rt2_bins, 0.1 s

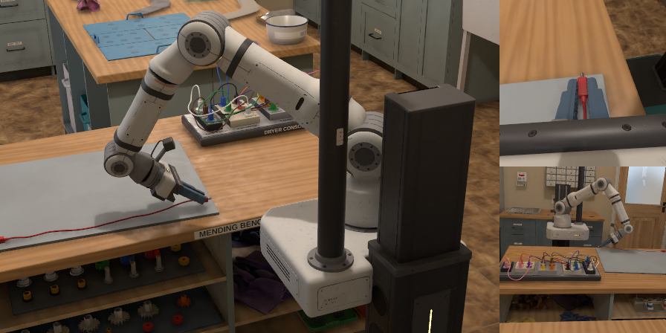R 384 278 41, -7 -81 -59, -100 8 0, 11. Base. Camera -1238 728 937, 85 -30 -44, -35 -94 -2

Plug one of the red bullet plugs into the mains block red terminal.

0 132 121 145 139 126 120 255 128 128 128
